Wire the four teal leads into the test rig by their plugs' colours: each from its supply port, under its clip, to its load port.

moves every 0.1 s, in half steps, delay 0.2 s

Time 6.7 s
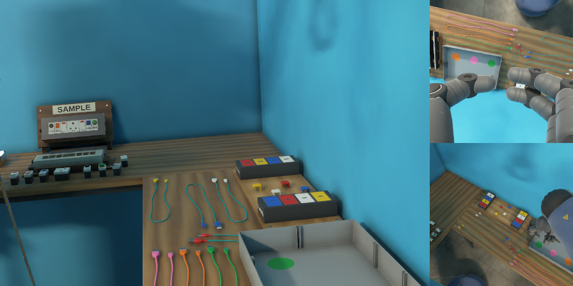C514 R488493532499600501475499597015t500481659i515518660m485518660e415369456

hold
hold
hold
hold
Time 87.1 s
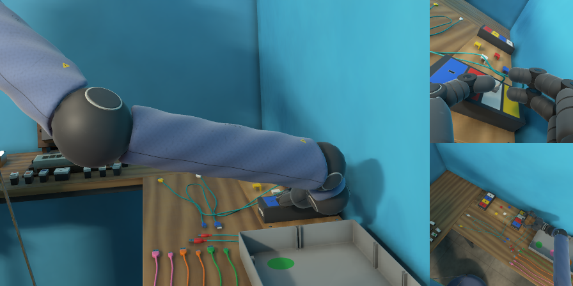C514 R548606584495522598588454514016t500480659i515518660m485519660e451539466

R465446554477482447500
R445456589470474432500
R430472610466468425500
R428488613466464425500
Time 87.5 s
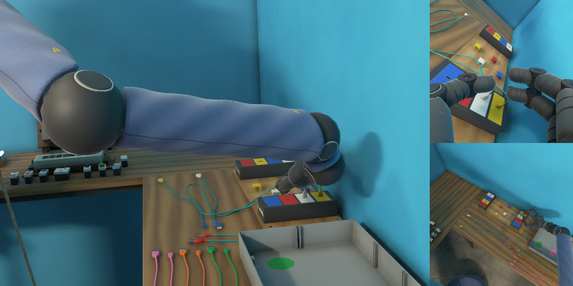C514 R545596587495531595574437525016t500480659i515518660m485519660e451531458

R427492616465458428500e552462536
R425494617465452432500e564460555
R428492613465448437500
R425494617465444440500
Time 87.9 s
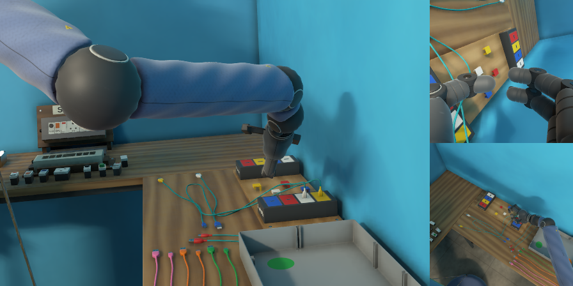C514 R530593610496556583522420556016t500480659i515518660m485519660e458523461

R426494619464440442500
R427494616464438447500e585454634
R431492612466436455500
R435494605467438461500
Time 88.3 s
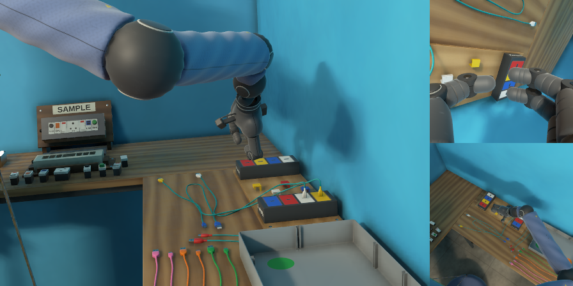C514 R517593631497574567470435570016t500480659i515518660m485519660e474516480

R437504597467440467500
R441510591468442472500
R446518588469442475500e535456669
R448530583472442481500e522458666
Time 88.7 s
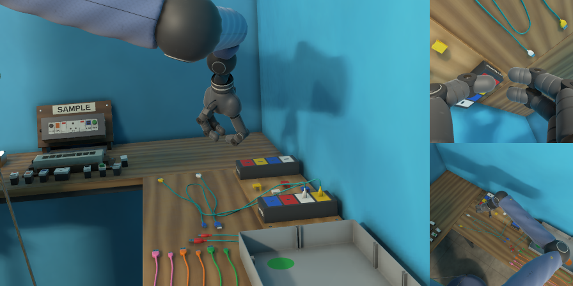C514 R503593654498589546423469556016t500480659i515518660m485519660e489506512

R452540577471442483500e507470667
R454548573472442485500e494480667
R455554570471442488500e478502664
R460556566473444491500
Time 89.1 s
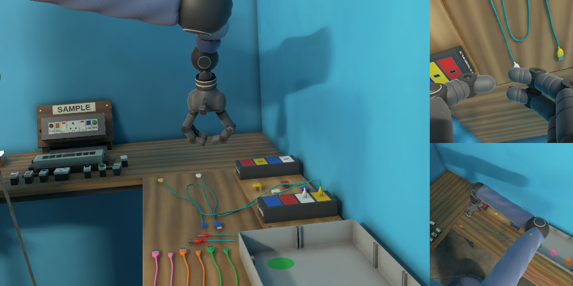C514 R491601673498597523401495516016t500480659i515518660m485519660e494498547

R463548555477454494500e467492638
R475532540484466495500e475470605
R485516519490482498500e485476562
R494504505e493494522
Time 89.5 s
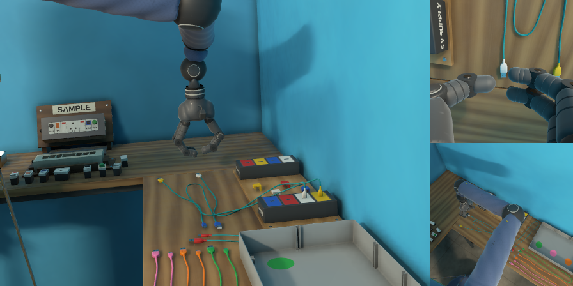C514 R483613686500600504403500476016t500480659i515518660m485519660e488497579

Re498500505
hold
hold
hold
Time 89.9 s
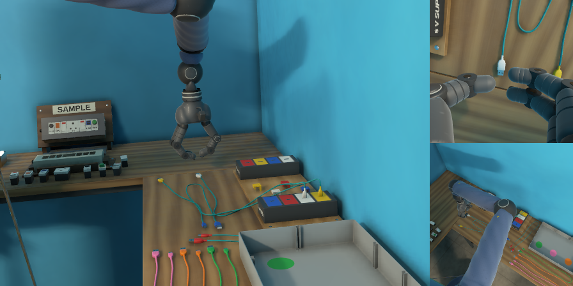C514 R481615688500600499405500468016t500480659i515518660m485519660e487493587

hold
R498500501
hold
R498500501
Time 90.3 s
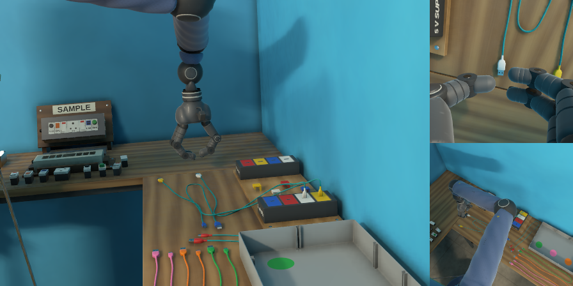C514 R481615688500600499405500468016t500480659i515518660m485519660e487493587

hold
hold
hold
R503516483500502500500
R509534466500504500500
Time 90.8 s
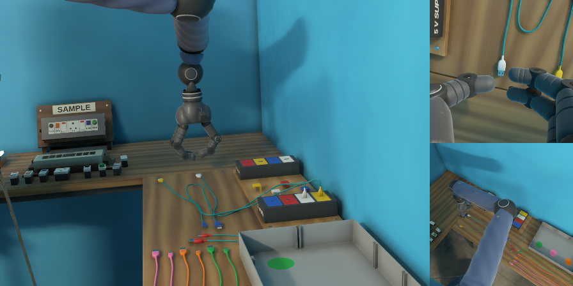C514 R481615688500600499405500468016t500480659i515518660m485519660e487493587

R512542458500504500500
R512540462502504499500
R505542475
R500540491
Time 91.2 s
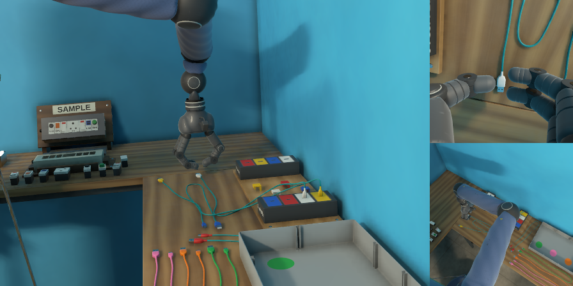C514 R483622681500600499404500471016t500480659i515518660m485519660e487497582

R498530501
R498520501
R497510499
hold
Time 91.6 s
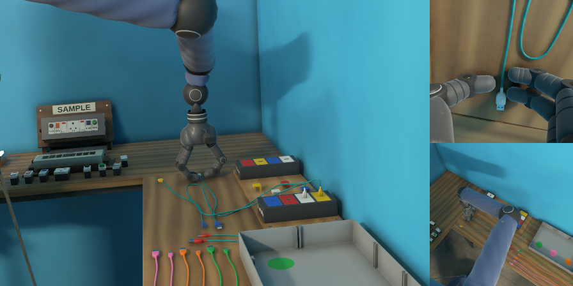C514 R484630679500600500404500471016t500480659i515518660m485519660e487502579

Rm500500501
Ri500500501
Rt500500501
R497502499
R497498499t500503501i500497501m500497501
Rt500505501i500496501m500496501
Rt500505500i500495500m500495500
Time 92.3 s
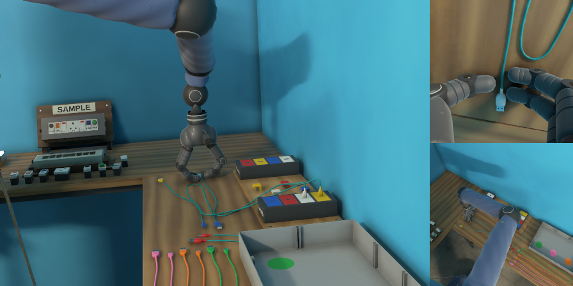C514 R484630679500600500404500471015t500480658i515518660m485518660e487502579

Rt500504500i500495500m500495500
R498500501t500504500i500495500m500495500
Ri500495500m500495500
Rt500504500i500495500m500495500
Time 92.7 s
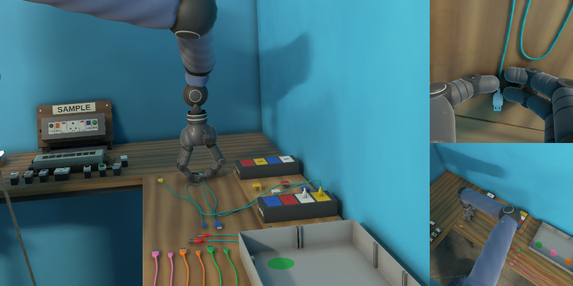C514 R484630679500600500404500471004t500486659i515512660m485513660e487502579

Rt500504500i500495500m500495500
Rt500504500i500495500m500500501
Rt500505500i500495500m500501500
hold
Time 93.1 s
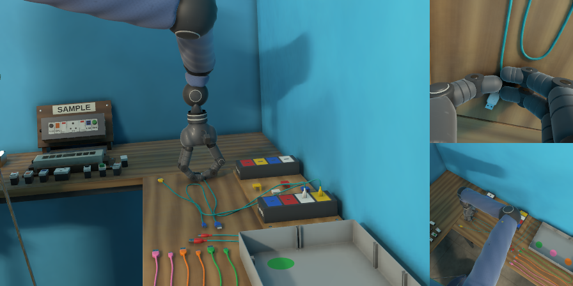C514 R484630679500600500404500471000t500490659i515508660m485508660e487502579

Rt500500499i500499499m500499499
Rt500502498i500497498m500496499
Rt500503497m500495498
hold
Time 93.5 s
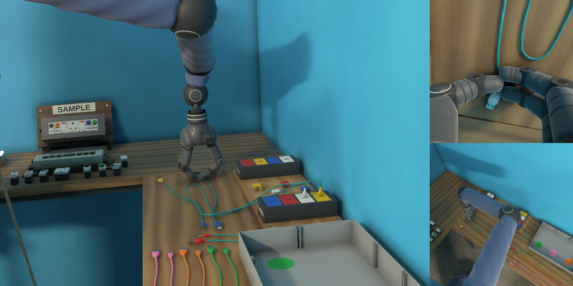C514 R484630679500600500404500471000t500491659i515506661m485509660e487502579

hold
hold
R497494499t500505498i500496498m500497499
R497486499t500505497
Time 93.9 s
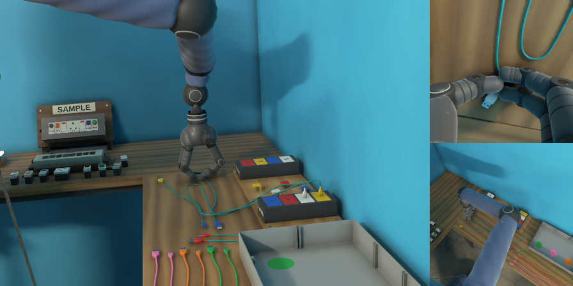C514 R484630679500600500404500471000t500491659i515506660m485507660e487502579

R498478501t500504498
R496474502t500502498i500497498m500499499
R496468502i500497499
R498466501
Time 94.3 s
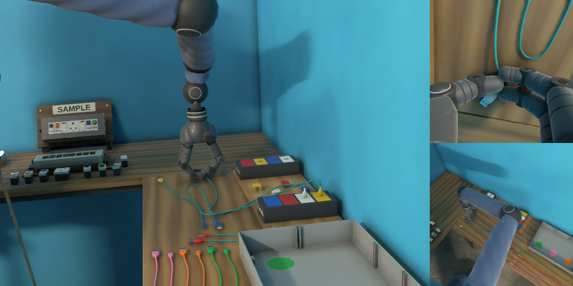C514 R484628679500600500404500471000t500491659i515506660m485506660e487501579

R498476501t500502499
Rm500499500
hold
hold
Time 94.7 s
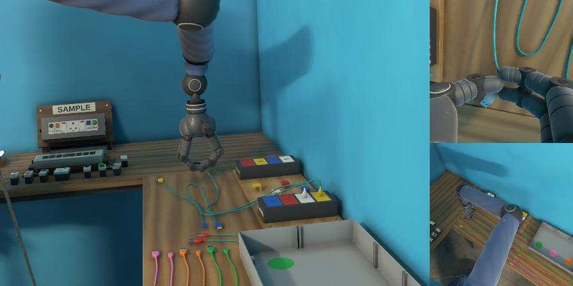C514 R484622679500600500404500471000t500491659i515505660m485506659e489498578

hold
hold
R501476502t500504498i500497498m500498499
R504454503500506500500
R512442501513532503500i500496498
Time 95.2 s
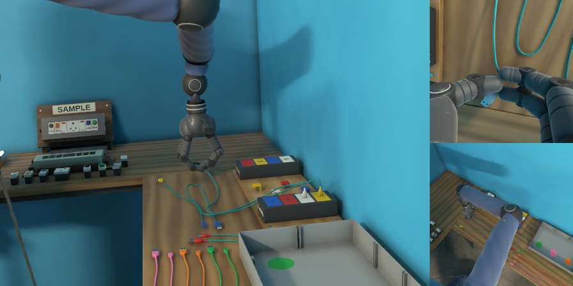C514 R484622679500600500404500471000t500491659i515505660m485506660e488498578

R517444498527558504500
R530448493534574509500t500504497e518524378
R536452495535578516500t500505496i500495497m500497498
R540458495535576520500t500506496m500496498
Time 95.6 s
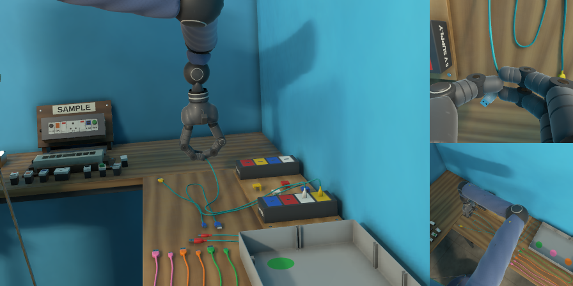C514 R486614679500600506401501486000t500491659i515506660m485506660e491496567

R544464498535574525500t500507496i500494497
R546466499535574529500t500508495i500493496m500495497
R546468499536572535500
R547472496536570540500i500492496
